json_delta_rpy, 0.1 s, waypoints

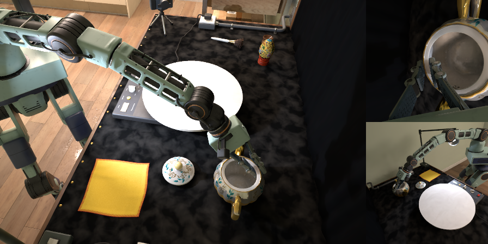R 765 490 105, 57 38 -73, -25 -77 -59, 13. Camera 964 81 782, -53 37 -76, 57 82 1

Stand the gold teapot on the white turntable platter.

{"arm": {"position": {"x": -13.9, "y": -2.6, "z": 70.0}, "rotation": {"roll": -0.4, "pitch": 0.0, "yaw": 0.0}, "grip": 0.00}}
